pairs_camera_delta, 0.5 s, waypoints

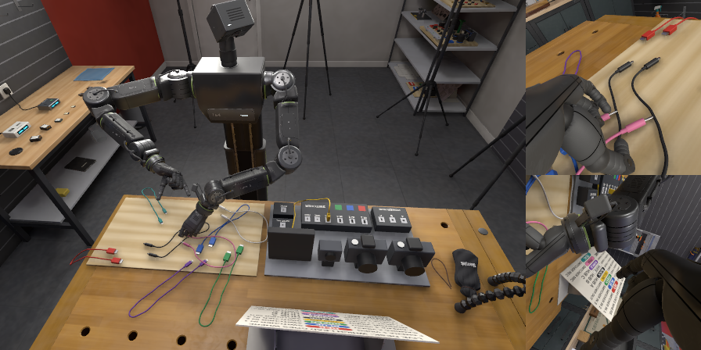R -296 69 960, 14 93 -33, 99 -13 6, 61, tips 13 -11 103, 12 89 104, 5 37 63, -9 33 55, -18 32 50. L -283 208 1092, -32 54 78, 49 -60 63, 23, tips 14 -15 91, 13 -64 91, 5 -37 62, -9 -34 55, -18 -33 50. Base. Camera 925, -4 -73 -68

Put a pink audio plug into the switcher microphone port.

R: position x=+0 y=+0 z=+0 rotation rx=+0.0 ry=+0.0 rz=+0.1 grip=+1 thumb thumb_x=+0 thumb_y=+0 thumb_z=+0 index index_x=+0 index_y=+0 index_z=+0 middle middle_x=+0 middle_y=+0 middle_z=+0 ring ring_x=+0 ring_y=+0 ring_z=+0 little little_x=+1 little_y=+0 little_z=+0 | L: position x=-20 y=+28 z=+26 rotation rx=-0.4 ry=-0.3 rz=-0.3 grip=-11 thumb thumb_x=+1 thumb_y=-5 thumb_z=+0 index index_x=+1 index_y=+11 index_z=+1 middle middle_x=+0 middle_y=+0 middle_z=+0 little little_x=+0 little_y=+0 little_z=+0 | base forward=+0 left=+0 turn_left=+0.0
